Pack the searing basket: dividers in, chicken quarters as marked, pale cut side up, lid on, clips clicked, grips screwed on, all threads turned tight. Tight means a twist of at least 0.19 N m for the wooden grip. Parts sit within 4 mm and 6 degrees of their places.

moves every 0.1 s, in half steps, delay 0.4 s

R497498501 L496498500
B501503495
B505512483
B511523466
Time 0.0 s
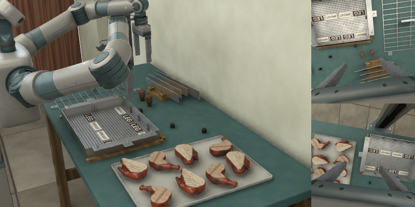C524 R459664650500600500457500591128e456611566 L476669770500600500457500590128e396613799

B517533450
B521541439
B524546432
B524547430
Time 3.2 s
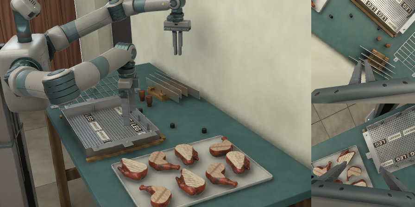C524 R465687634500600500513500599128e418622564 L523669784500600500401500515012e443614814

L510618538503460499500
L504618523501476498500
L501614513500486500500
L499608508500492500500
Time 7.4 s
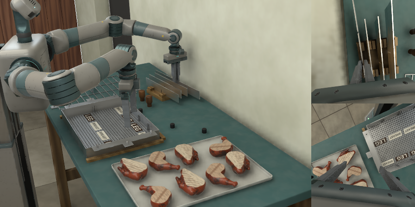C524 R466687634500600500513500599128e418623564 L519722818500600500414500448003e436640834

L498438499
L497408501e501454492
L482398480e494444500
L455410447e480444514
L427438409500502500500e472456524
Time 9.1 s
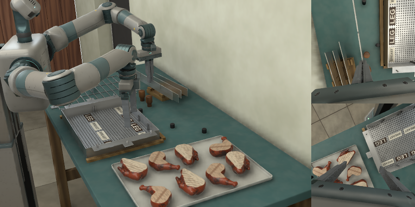C524 R466687634500600500513500599128e418623564 L481702770501600500412501453003e429622839

L395498368e552474400
L393498367497504501500
L393498367497504501500
L398502373497506501500
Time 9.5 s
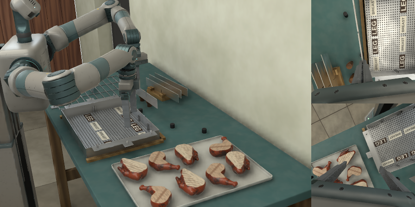C524 R466687634500600500513500599128e418623564 L462702745501600499411501455003e437617826

L405508382
L418520399
L435532423e527512397
L457538450497502501500
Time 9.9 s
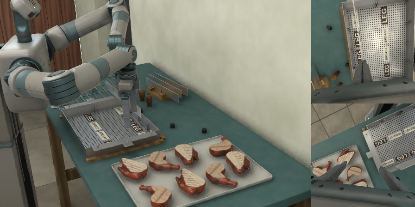C524 R466687634500600500513500599128e418623564 L447702725501600499410501457003e444613811

L476534474
L488524491
L494512500
hold
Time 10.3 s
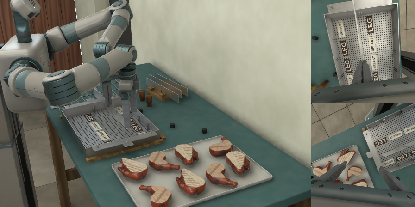C524 R466687634500600500513500599128e418623564 L434706709501600499409500458003e451612790

R497498501
hold
hold
hold
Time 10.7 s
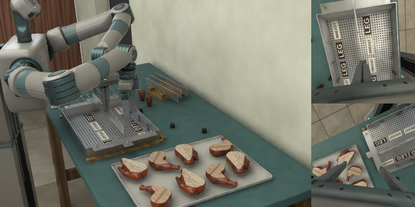C524 R466687634500600500513500599128e418623564 L432710706500600497409499459003e452615786

hold
hold
L499498504
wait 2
L497508503501500498500
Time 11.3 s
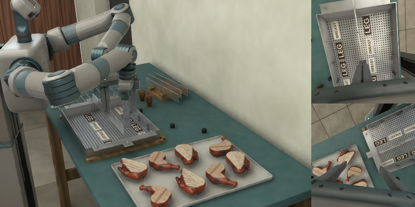C524 R466687634500600500513500599128e418623564 L432710706500600497409499459003e452615785

L497516503
L497520503
L497514503
L495508507
L494502511
L495502509502500501500
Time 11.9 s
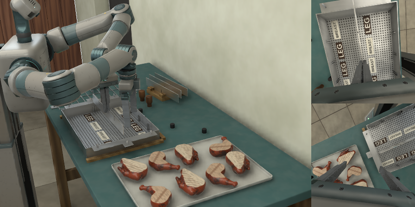C524 R466687634500600500513500599128e418623564 L432711707501600498409500459003e453616785

L496506505504500501500
L497512503
L497516501504500501500
L497518501
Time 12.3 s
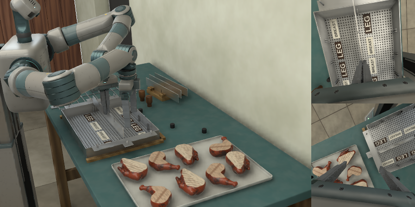C524 R466687634500600500513500599128e418623564 L431714707501600498409500459003e453618785

L497520501
L496514500
L494508500
L492502499
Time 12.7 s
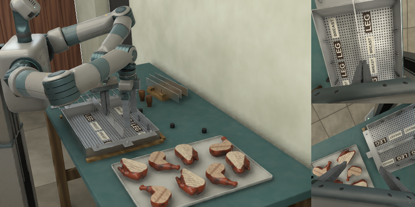C524 R466687634500600500513500599128e418623564 L431716707500600500409500459003e454619784

L492502499
L494504500
L496506500
L496512500499500502500
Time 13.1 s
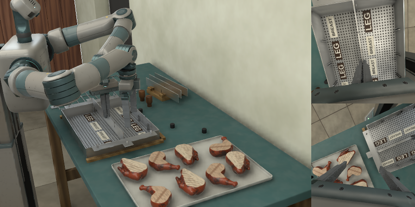C524 R466687634500600500513500599128e418623564 L431718707501600500409500459003e454621783

L497518503
L497526501e504518500
L497532501
L497528501
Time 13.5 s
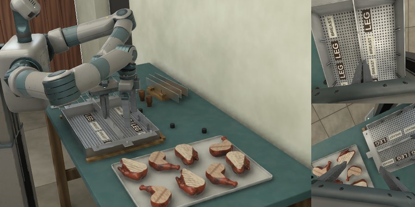C524 R466687634500600500513500599128e418623564 L431719707501600500409501459003e455621782

L497522501
hold
hold
L497500503
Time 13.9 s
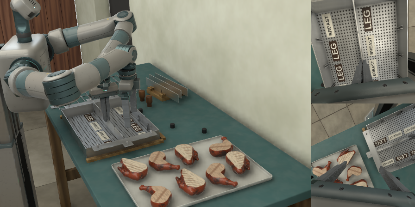C524 R466687634500600500513500599128e418623564 L431724707500600500409500459003e455624781

hold
hold
L497500503500500500510
L497500503500500500505
L497494501
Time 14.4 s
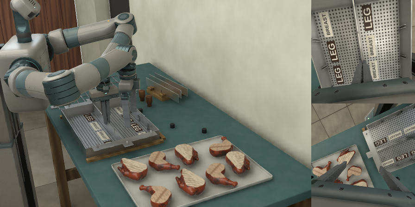C524 R466687634500600500513500599128e418623564 L431726707500600500409500459003e456626781

L497480501
L497460501
L497438501
L497430501
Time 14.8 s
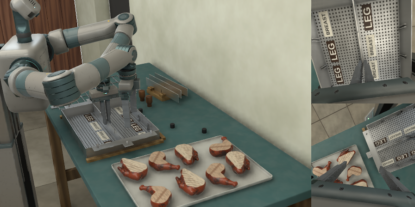C524 R466687634500600500513500599128e418623564 L431726707500600500409500459006e456626781

L497432501
L497446503
L499462504e490468505
L499476502e494480504
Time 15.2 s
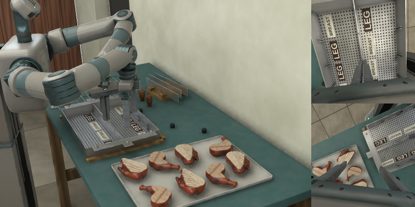C524 R466687634500600500513500599128e418623564 L431720707500600500409500459006e455623782

L499488502
hold
hold
hold
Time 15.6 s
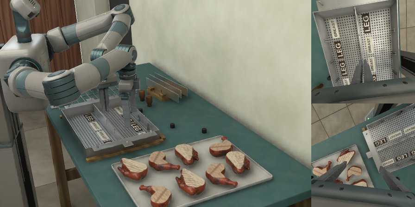C524 R466687634500600500513500599128e418623564 L431711707500600500409500459006e453616784

B496501503
B487502509
B479503514
B480503514
hold
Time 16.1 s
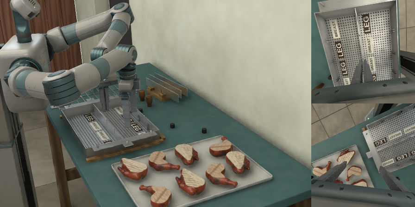C524 R466687634500600500513500599128e418623564 L431710707500600500409500459006e452614784

hold
R513508499499502502500
hold
hold
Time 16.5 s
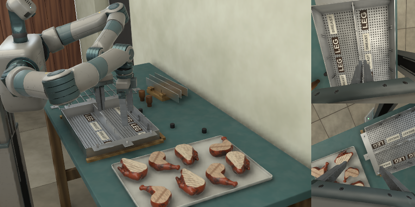C524 R461687639500600500510500599128e416623567 L424710711500600500410500456006e443614788

hold
hold
R495496502
hold
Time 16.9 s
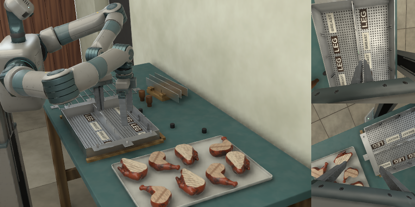C524 R463688639499600500511500599128e416623568 L425711711499600500410499456006e443614788

hold
hold
hold
R504496489500506500500 L510498519500500500506
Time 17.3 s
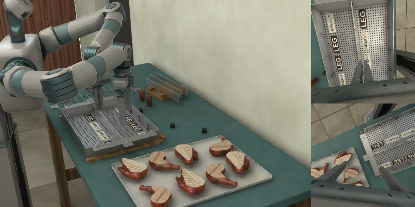C524 R461687639500600500511500599128e416623567 L423710711500600500410500456006e443614788

R517498470500512500500 L529498536
R541500436500526500500 L560500569500498500500
R557500410500536500500 L584500595500496500500
R566498396498542499500 L602498616
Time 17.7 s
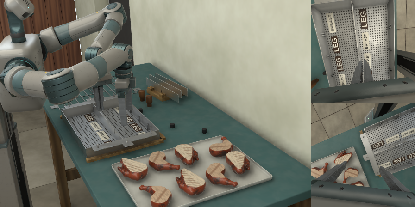C524 R461688639500600500511500599128e416623568 L424710711500600500410500456006e443614788

R563498399498540499500e480510484 L609498626500496500500e456516625
R553498413498534499500e488504491 L612498631501496498500e453516615
R542498428498528499500 L612498631501496498500e454520600
R529498449498520499500 L612498629501496498500e457522587
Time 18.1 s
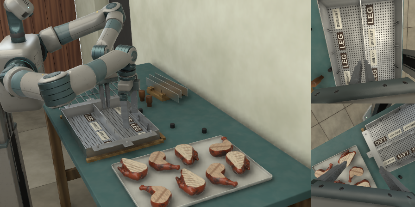C524 R467688630500600500523500597128e413625565 L432710720500600500410500455012e440616800

R519498466499514497500 L612500629501496498500e460520573
R511498483 L612500629501496498500
L612500629501496498500
L613498627501496498500
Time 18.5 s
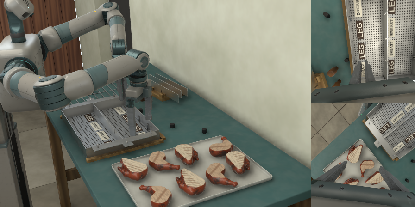C524 R477688615499600500543500590128e410626562 L451710741499600500412499453012e433619821

L611498626501496498500
L607498620501496498500
L599502613
L584506595e512516490
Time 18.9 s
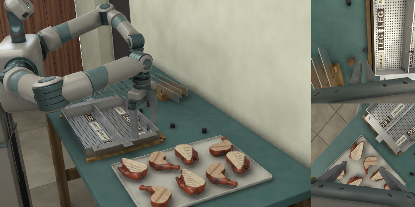C524 R480688610500600500548500587128e409627562 L471710763499600500413499451012e426623833

L568508576503498499500e514518486
L545512551e514514484
L526514529501498498500
L512510513
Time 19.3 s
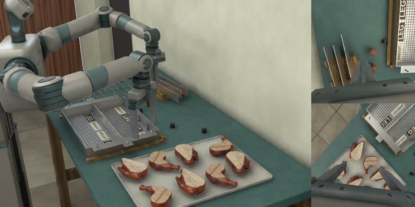C524 R480688610500600500548500588128e409627562 L490710784499600499414499449012e424627836

hold
hold
hold
hold
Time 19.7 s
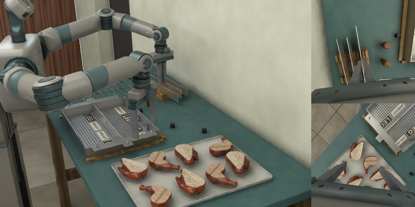C524 R480688610500600500548500588128e409627562 L499713794499600500414499449012e426630835

hold
L498498499
L496498499
hold
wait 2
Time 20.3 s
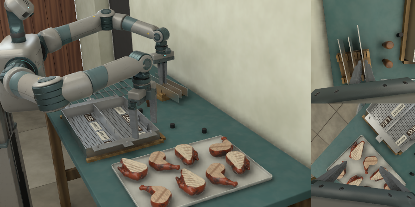C524 R480688610500600500548500588128e409627562 L500713795500600500414500448012e426630835

L497512501
L499526502
L497540501
L497542501
L497536503
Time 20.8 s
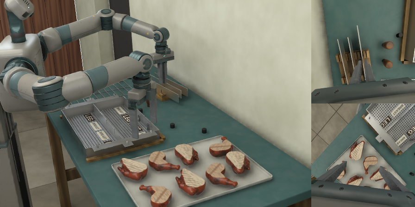C524 R480688610500600500548500588128e409627562 L500713794500600500414500448012e426630835

L497528503501500498500
L497516501
hold
hold
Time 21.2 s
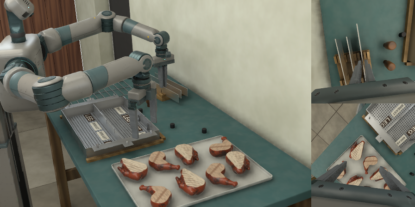C524 R480688610500600500548500588128e409627562 L500719794500600500414499448012e427633835

hold
L497498501500500500488
hold
hold
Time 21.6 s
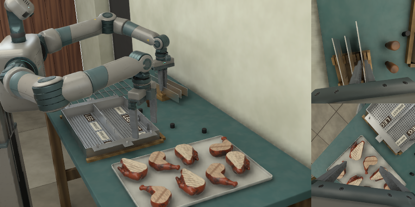C524 R480688610500600500548500588128e409627562 L500723794500600500414500448012e427635835

hold
L497488501
L497470501
L497442501
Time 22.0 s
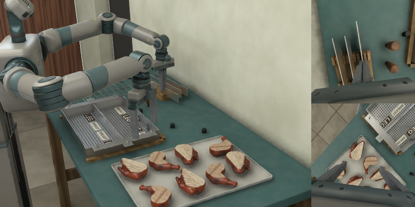C524 R480688610500600500548500588128e409627562 L500723794500600500414500448003e427635835

L497412501
L488400481500492500500
L471408445500478500500e502444482
L452436404500464500500
L438464373500454500500
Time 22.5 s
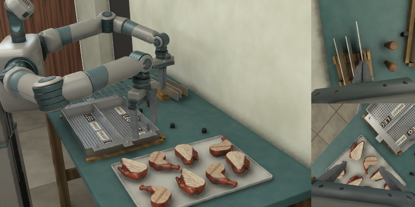C524 R480688610500600500548500588128e409627562 L500719795500600500414500448003e426633835

L430484359500450500500
R497498501 L428492354498448499500
L427496356497446501500e532472437
L429496357497444501500e535470428
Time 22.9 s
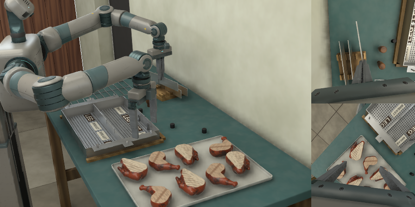C524 R480688610500600500548500588128e409627562 L495703784501600500422501437003e426622832

L427498356498444499500e537468418
L428498354498446499500e538472409
L428498354498446499500e537474401
L429498357498446499500e534472391
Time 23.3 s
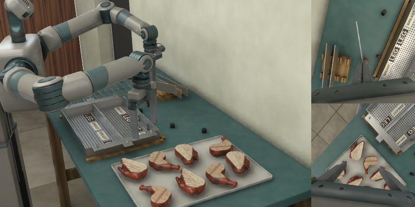C524 R480688610500600500548500588128e409627562 L485702763501600500442501419003e429619826

L429498357498446499500
L429498357498446499500
L427496356498444499500
L427498356500444500500
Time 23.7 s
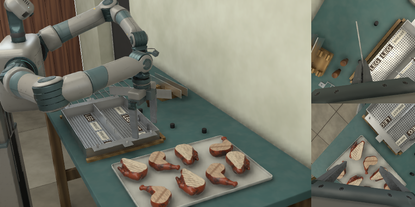C524 R480688610500600500548500588128e409627562 L473702738502600500471501404003e435613811

L432500362500448500500
L436508372500452500500
L445518394499460497500
L457532420499468497500
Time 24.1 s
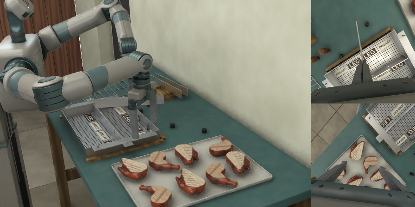C524 R480688610500600500548500588128e409627562 L462702713502600500503500400003e440608791

L470536448498478499500
L484534475
L491524490
L496512499
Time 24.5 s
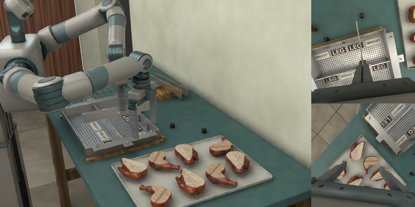C524 R480688610500600500548500588128e409627562 L451704690502600502532501405003e441605768

hold
hold
hold
hold
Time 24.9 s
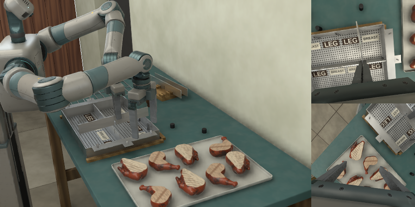C524 R480688610500600500548500588128e410627562 L447710683502600501541500409003e441608760

hold
L498498506
hold
hold
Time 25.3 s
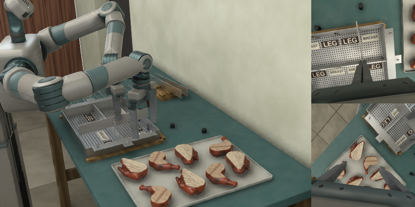C524 R480688610500600500548500588128e409627562 L447711683502600501541500409003e441608760

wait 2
L497506503
L497514503
L495516502
L495512502
L492506499
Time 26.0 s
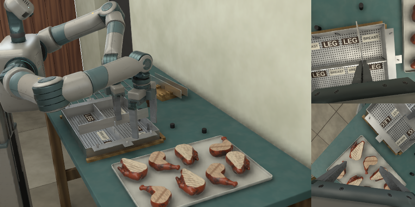C524 R480688610500600500548500588128e409627562 L447711684502600501541500409003e442608760

L490504498
L492504499499500502500
L496506500499500504500
L497510501
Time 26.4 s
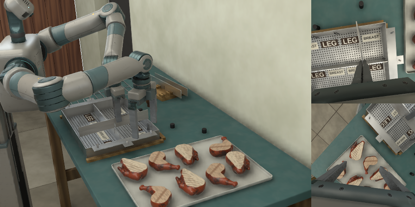C524 R480688610500600500548500588128e409627562 L447713684502600501541500409003e442609760

L498514499497500503500e505516498
L498518499
L498520499
L497514503
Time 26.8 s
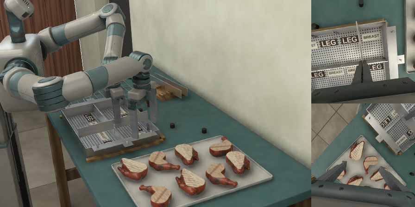C524 R480688610500600500548500588128e409627562 L446714683502600501541500409003e442610760

L496508505
L495502509
L495502509
L495502507
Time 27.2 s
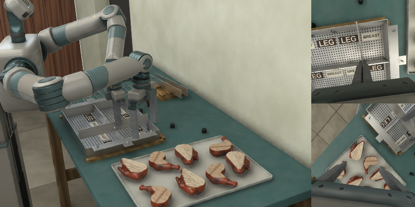C524 R480688610500600500548500588128e409627562 L447718683500600500541500409003e443612759

L495506507
L496510505
L497512503
L497508501
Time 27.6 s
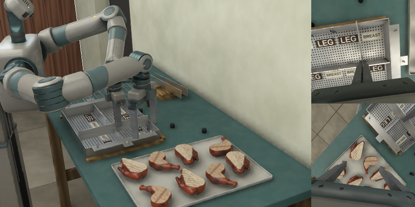C524 R480688610500600500548500588128e409627562 L447719683501600499541499409003e443613760

L499504497
L499504497
L499504497
L498504499
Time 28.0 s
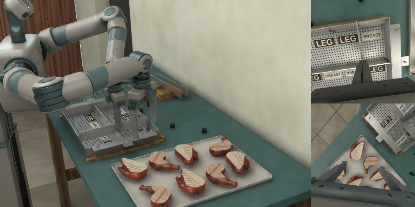C524 R480688610500600500548500588128e409627562 L447721683500600499541499409003e443614760

hold
hold
hold
L497508503
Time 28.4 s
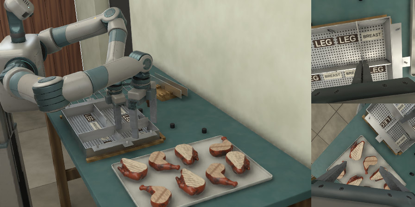C524 R480688610500600500548500588128e409627562 L447722683500600500541500409003e444615759

L496518505
L496524505
L496522505
hold
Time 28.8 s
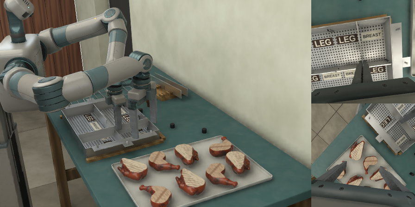C524 R480688610500600500548500588128e409627562 L447722683500600500541500409003e444615758

hold
hold
L497500501500500500510
hold
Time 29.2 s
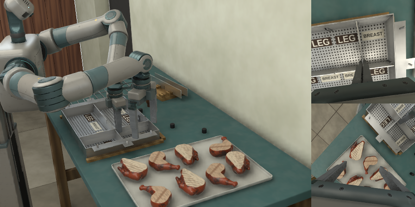C524 R480688610500600500548500588128e409627562 L447727683500600500541500409003e444617758

hold
hold
L497494501
L497478501
L497456501
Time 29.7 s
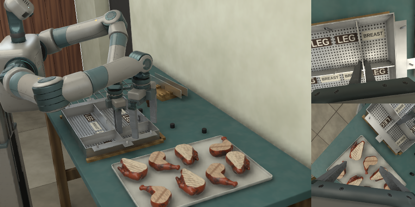C524 R480688610500600500548500588128e409627562 L446727683500600500541500409013e444618758

L499428504
L502412511500502500500
L522422555500518500500
L546446606500534500500
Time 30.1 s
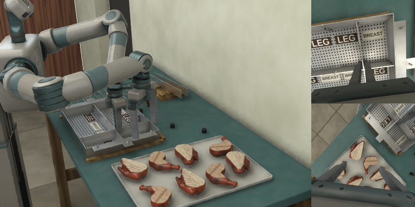C524 R480688610500600500548500588128e409627562 L447725683500600500541500409013e444618758

L568472655500550500500
L577488678499556502500
L575496677502556501500e486522655
L571498665502554501500e479524637
